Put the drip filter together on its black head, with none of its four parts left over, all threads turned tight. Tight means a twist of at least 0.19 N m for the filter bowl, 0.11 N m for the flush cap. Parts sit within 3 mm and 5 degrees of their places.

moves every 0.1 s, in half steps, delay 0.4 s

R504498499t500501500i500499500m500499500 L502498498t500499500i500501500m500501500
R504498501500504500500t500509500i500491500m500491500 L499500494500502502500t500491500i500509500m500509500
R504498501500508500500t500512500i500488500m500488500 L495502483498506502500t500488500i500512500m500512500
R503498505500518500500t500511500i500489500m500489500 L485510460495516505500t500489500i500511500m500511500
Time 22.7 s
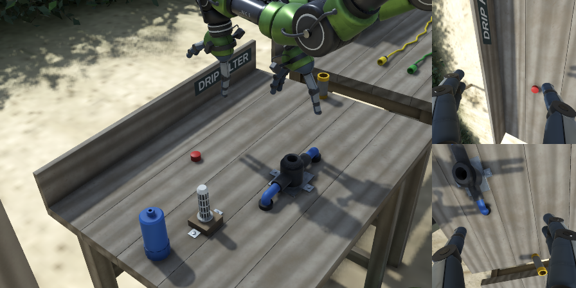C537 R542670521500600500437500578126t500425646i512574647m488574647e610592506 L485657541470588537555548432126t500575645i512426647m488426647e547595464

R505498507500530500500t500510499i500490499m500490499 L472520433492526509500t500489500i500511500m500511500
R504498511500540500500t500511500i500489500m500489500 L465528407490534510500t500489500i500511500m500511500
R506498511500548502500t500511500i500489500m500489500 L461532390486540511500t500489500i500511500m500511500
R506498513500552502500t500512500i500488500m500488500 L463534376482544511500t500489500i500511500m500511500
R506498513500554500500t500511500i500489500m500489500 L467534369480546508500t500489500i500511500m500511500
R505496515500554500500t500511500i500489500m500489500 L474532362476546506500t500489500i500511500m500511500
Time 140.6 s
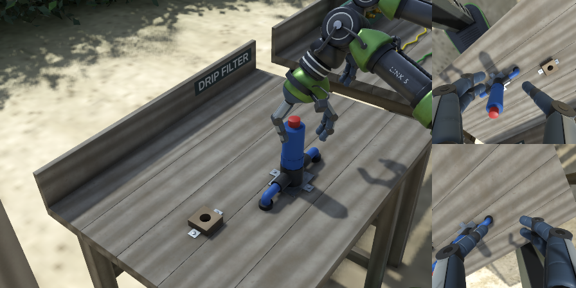C537 R567663529500600500595500532054t500464646i512534647m488535647e658618492 L536651455500600500401500486062t500540645i512461646m488461647e605615391

done
